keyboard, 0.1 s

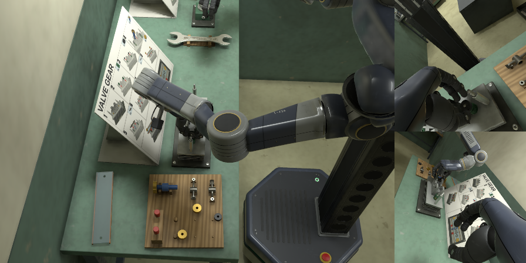R 46 994 1145, -13 96 -26, -41 -29 -86, 32, tips 15 24 124, 24 70 125, 6 70 125, -10 40 66, -21 39 59. L -19 1111 747, 0 100 0, -100 0 2, 23, tips 15 -28 125, 24 -66 125, 6 -66 125, -10 -40 66, -22 -39 59. Base. Camera 1217, 0 83 56, 100 0 0

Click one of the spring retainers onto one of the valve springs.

L> f2 x1
